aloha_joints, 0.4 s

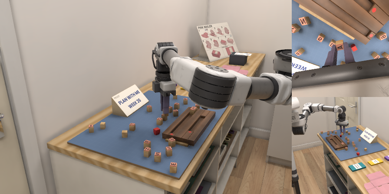R joints -65 101 83 119 77 91 83, 657 32 89, 0 0 -100, -67 74 0, 19. Torso joints 584. Base. Camera 286 883 498, 44 -82 -36, -89 -46 -2
[-1.133, 1.764, 1.444, 2.074, 1.343, 1.590, 1.447, 0.17, 0.584, 0.000, 0.000, 0.000]

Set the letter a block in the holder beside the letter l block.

[-1.006, 1.859, 1.457, 2.228, 1.271, 1.483, 0.568, 0.00, 0.584, 0.000, 0.000, 0.000]
